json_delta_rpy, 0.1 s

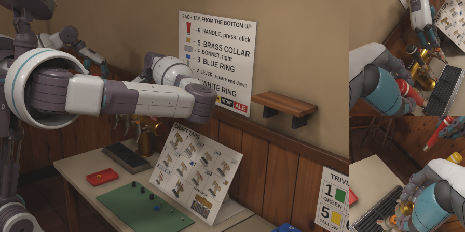R 596 105 312, 2 -5 -100, -19 98 -5, 29, tips 22 33 153, 34 83 154, 8 82 155. L 545 337 404, 0 0 -100, -73 68 0, 19, tips 21 -37 153, 33 -78 154, 9 -76 154. Camera -506 -1230 947, 66 65 -37, 70 -71 0

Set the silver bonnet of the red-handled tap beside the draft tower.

{"right": {"position": {"x": -10.9, "y": 10.8, "z": -13.8}, "rotation": {"roll": 0.4, "pitch": 0.3, "yaw": -1.7}, "grip": 0.12}, "left": {"grip": 0.04}}
